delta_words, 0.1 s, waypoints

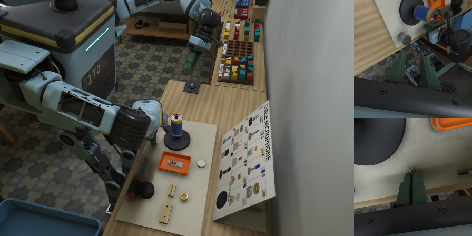R -125 862 695, 0 100 -1, -22 -1 -98, 3. L 53 579 895, -37 84 -40, -59 -54 -60, 27. Base. Camera 889, -1 71 70, 100 2 0

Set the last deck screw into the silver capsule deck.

R left 1 up 62 away 6 tipaway 0 open 1 L right 0 tipaway 1 ccw 1 tipright 1 B500500500
